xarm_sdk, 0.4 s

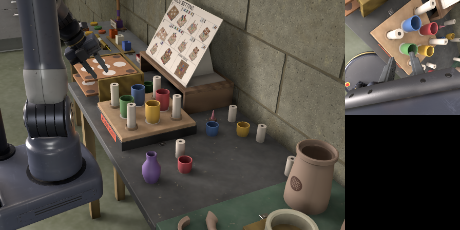R 306 238 207, 49 -15 -86, 77 -39 50, 34. Base. Camera -187 -949 760, 48 72 -49, 84 -54 3
arm.set_servo_cartesian([305.9, 238.4, 207.2, 149.7, -4.4, 65.7])
arm.set_gripper_position(263)
base.move(0.0, 0.0, 0.0)

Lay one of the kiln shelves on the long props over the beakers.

arm.set_servo_cartesian([284.6, 310.0, 196.4, 133.8, -5.4, 70.4])
base.move(0.0, 0.1, 0.0)
